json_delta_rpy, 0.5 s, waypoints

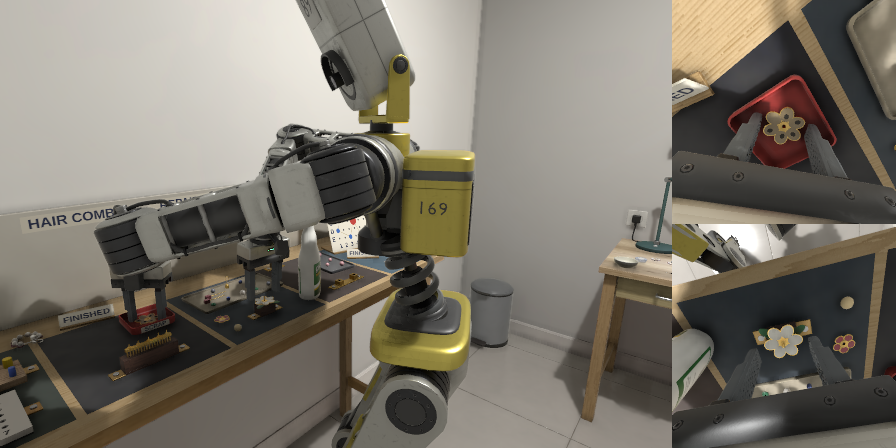R 310 -20 55, 8 -3 -100, 39 92 0, 59. L 531 105 16, 0 0 -100, -95 -32 0, 54. Base. Camera -125 729 417, 32 -92 -24, -94 -33 0

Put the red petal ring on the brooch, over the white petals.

{"right": {"position": {"x": 64.4, "y": -60.2, "z": 40.2}, "rotation": {"roll": 0.8, "pitch": 1.9, "yaw": 0.0}}, "left": {"position": {"x": -31.7, "y": -12.7, "z": 55.0}, "rotation": {"roll": 0.2, "pitch": 0.0, "yaw": -13.3}, "grip": 0.46}, "base": {"forward": -0.3, "left": 0.0, "turn_left": 0.0}}
